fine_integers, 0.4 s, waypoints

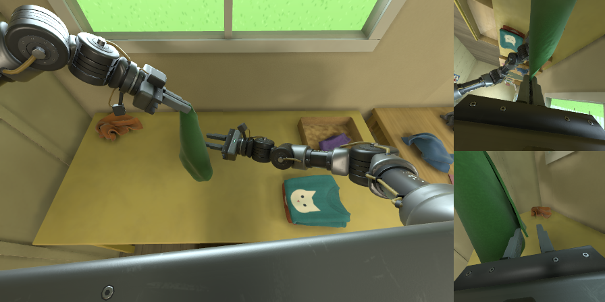R 554 21 1010, 38 92 -11, 92 -38 0, 30. L 501 65 1238, -1 -74 -67, 100 5 -7, 3. Base. Head -6 57. Camera 120 -7 1605, 54 -5 -84, -10 -100 0
55400,2130,101034,-15858,-10584,-14238,3012,50092,6463,123829,16671,18080,-8125,285,0,0,0,-998,10011

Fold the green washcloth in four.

56729,3840,100806,-15858,-10584,-14238,3013,50088,6490,123855,16683,18065,-8120,178,0,0,-2,-976,9996
